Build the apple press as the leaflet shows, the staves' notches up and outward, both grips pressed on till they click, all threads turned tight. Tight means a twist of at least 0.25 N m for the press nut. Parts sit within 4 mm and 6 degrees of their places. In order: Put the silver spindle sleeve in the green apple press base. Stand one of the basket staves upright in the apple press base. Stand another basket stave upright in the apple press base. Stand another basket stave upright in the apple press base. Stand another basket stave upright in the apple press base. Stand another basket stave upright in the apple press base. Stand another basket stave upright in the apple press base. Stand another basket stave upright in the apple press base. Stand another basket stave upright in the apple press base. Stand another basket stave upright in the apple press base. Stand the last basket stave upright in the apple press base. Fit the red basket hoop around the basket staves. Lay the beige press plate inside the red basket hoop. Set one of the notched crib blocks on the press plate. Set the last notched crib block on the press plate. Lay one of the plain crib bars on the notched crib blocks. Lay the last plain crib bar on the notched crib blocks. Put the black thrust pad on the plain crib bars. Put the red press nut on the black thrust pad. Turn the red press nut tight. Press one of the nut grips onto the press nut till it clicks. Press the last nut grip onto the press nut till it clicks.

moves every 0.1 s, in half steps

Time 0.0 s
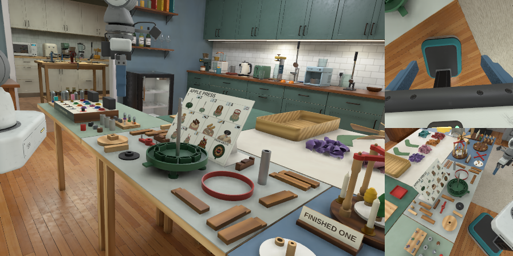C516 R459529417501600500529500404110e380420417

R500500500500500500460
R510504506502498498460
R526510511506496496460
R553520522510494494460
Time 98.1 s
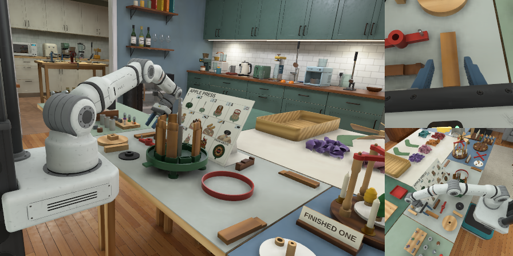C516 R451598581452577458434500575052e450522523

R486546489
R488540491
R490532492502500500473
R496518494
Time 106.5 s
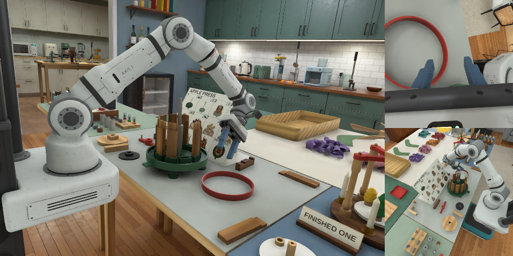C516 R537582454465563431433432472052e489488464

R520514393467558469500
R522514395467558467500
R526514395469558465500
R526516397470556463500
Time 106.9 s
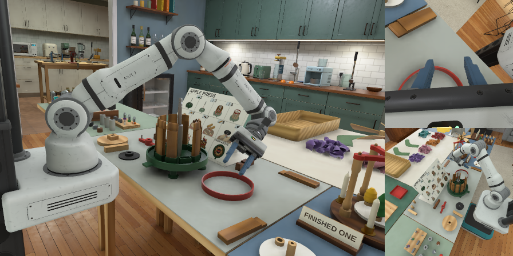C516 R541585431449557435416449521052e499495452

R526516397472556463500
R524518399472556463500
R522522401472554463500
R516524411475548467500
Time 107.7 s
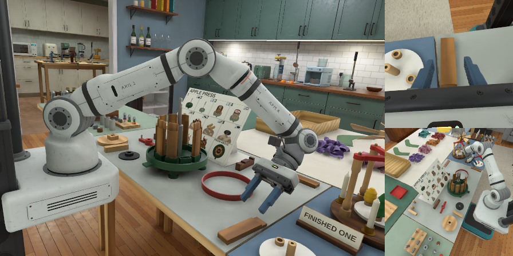C516 R548594396438564454440499580052e507505427

R498508492498502498500
hold
R500500500
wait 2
R494514496
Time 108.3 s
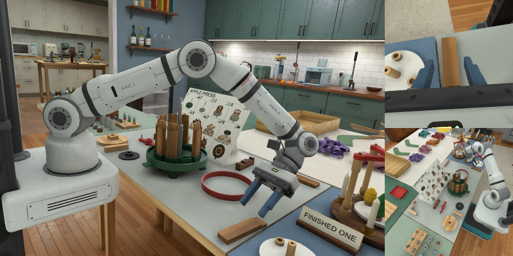C516 R548595395439564454441501580052e507506427

R488530493
R484542489
R482544489
R484540489
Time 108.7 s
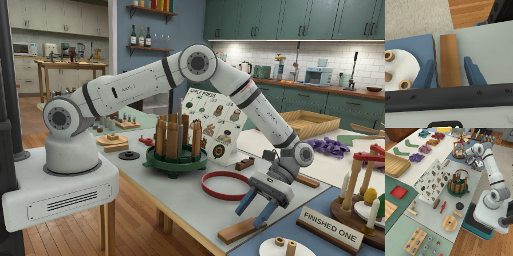C516 R545603393438564454441501580052e508508425

R488532491500500500473
R494518496
hold
hold
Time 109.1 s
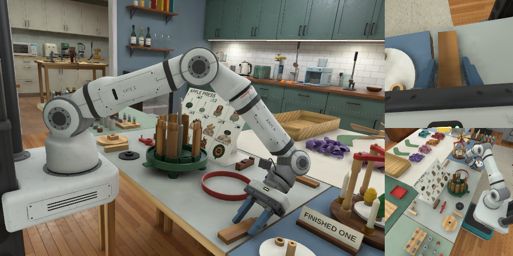C516 R543608392438564454441501580040e509510425

hold
hold
R500496500
R500482500
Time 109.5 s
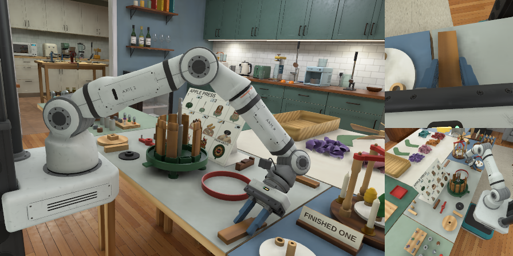C516 R543608392438564454441501580035e509510425

R498464502502498500500
R497454520508490506500
R494452544517478513500
R491456574527464521500
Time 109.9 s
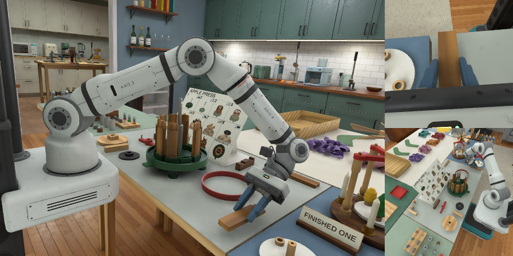C516 R543599396439564453434493575035e506503428

R486460595535454527500
R482466603541450530500
R480470607543448530500
R480474607545448528500
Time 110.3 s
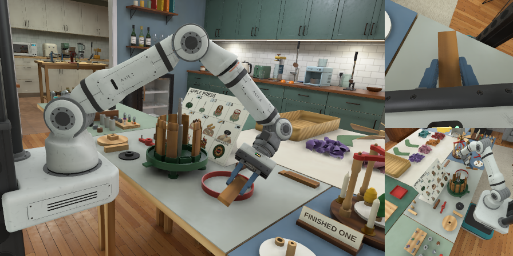C516 R539592418444566450417460540035e500494440

R481476609545450528500
R483480611547452528500
R485482613547454526500
R489482615549454522500
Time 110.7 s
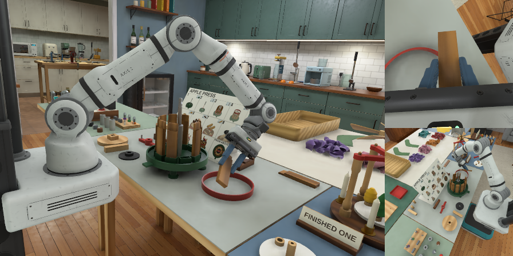C516 R535587442448572453422438492035e494488451

R491482616551454520500
R493482618553456518500
R493480620553456516500
R493478618553454514500
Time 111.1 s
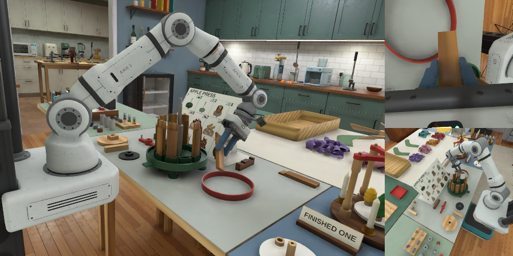C516 R534583467452581465442441444035e488485460

R491476616551452514500
R487472613551450514500
R480468607549446514500
R468468595545438516500
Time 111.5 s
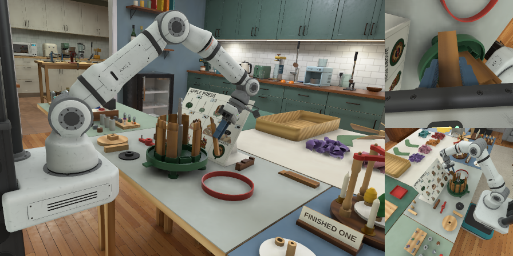C516 R530577491454586478476464410035e484483467

R457470580541432520500
R448472556533426525500
R441472532525424527500
R442478512515430525500
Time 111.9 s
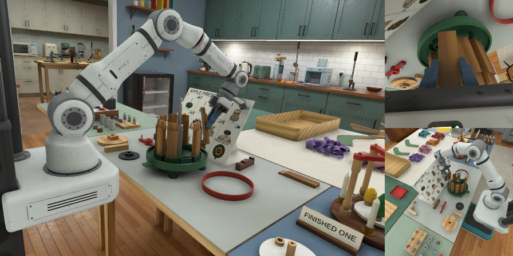C516 R519571504452584474531488406035e478481473

R450484498509438524500
R462498492503452522500
R474510489501468516500
R486524493500484508500
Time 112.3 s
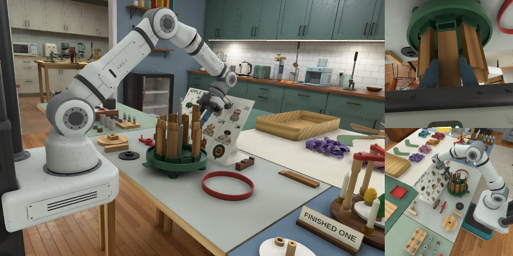C516 R511570503452578459564499423035e474480477

R496528496500494502500
R500520500
R500508500
hold
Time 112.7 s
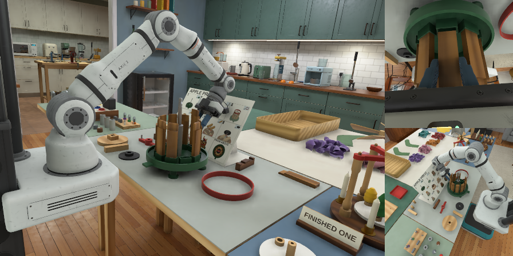C516 R510575503453577458566500425035e475482478

hold
hold
R500500500
R500502500500500502500
R500506500
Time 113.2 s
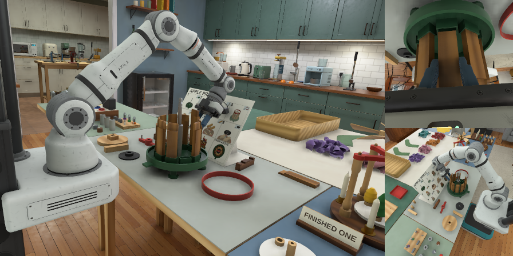C516 R510575503452577458566500425035e475482478

R500510498
R500510498
R500510500
R500512500
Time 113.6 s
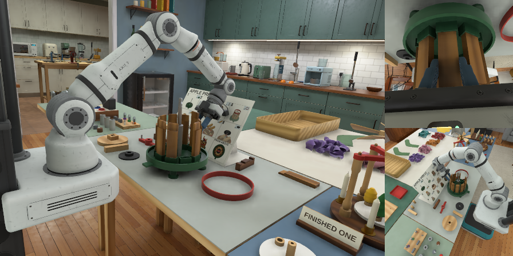C516 R510577503452577458566500425035e476483478

R500512500
R500510500
R500510500
R500510500
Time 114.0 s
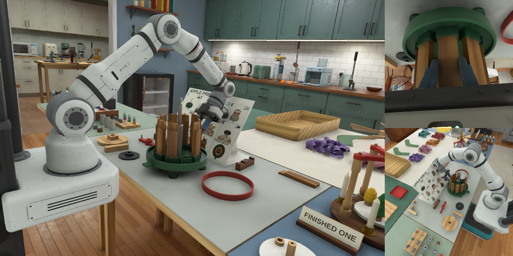C516 R510580503452577458566500425035e477484479

R500510500
R500510500
R500510500
hold
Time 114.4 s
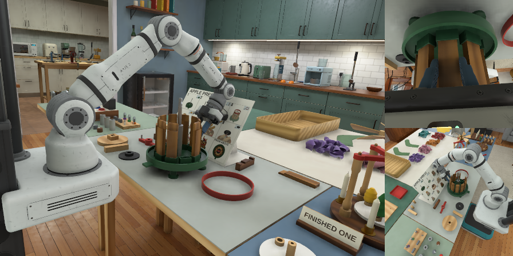C516 R510582503452577458566500425035e477485480

hold
R498502500500500500510
R498502500500500500508
hold
hold
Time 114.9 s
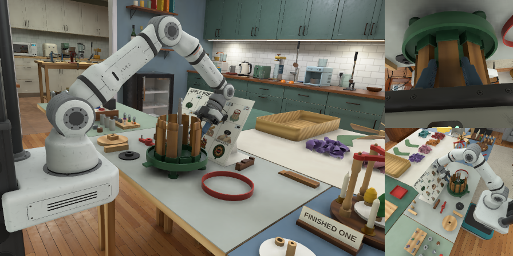C516 R510582503452577458566500425043e477485480

R502496500
R510484508
R519472513
R531466513502498498500
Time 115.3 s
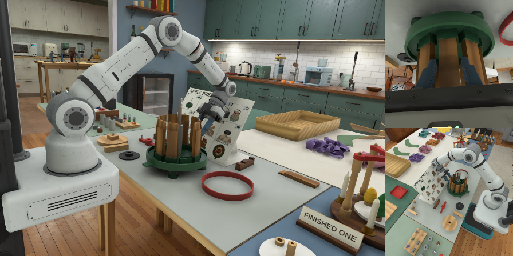C516 R513578505452577458566500425043e478486480

R544466504506494498509
R565476483514488495500
R586492460520480491500
R600502444524472489500
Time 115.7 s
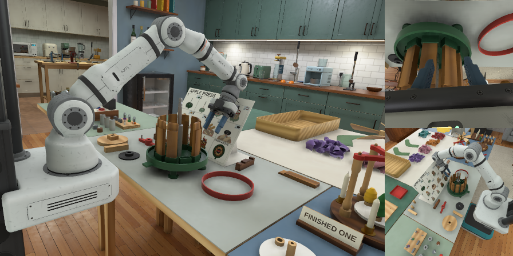C516 R526574501459582461572504431052e481486476

R606508440523466487500
R610512441523462487500
R614518445521456487500
R616524451515452487500
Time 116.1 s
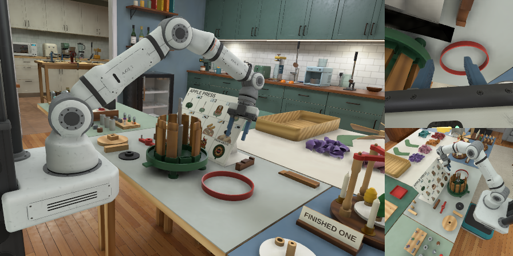C516 R552577488479592468591507459052e487488468

R616528457509448488500
R617532463505444488500
R617536467499440488500
R617538473489436486500
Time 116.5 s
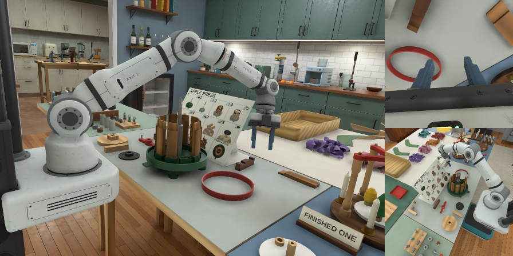C516 R577584480500594465600500499052e495497466

R615538479481434485500
R609536485475432485500
R604532492471434487500
R588526502471442487500
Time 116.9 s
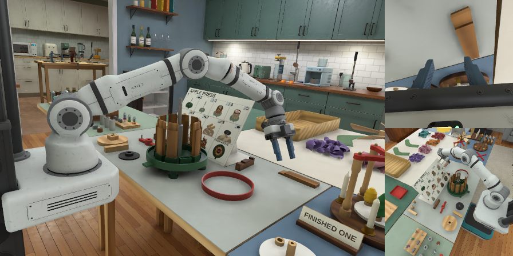C516 R600591477527585455589496546052e502510468

R570520507474452489500
R548516508480464493500
R532514507486476495500
R516508505494488496500
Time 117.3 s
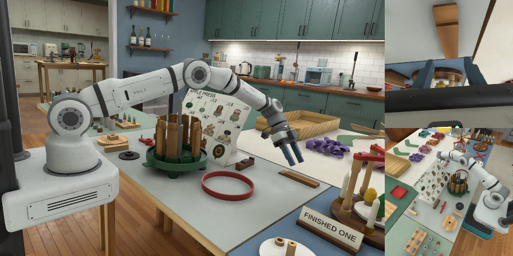C516 R609594478542577452576500565052e504518471

R504502504498496498500
hold
hold
hold
hold
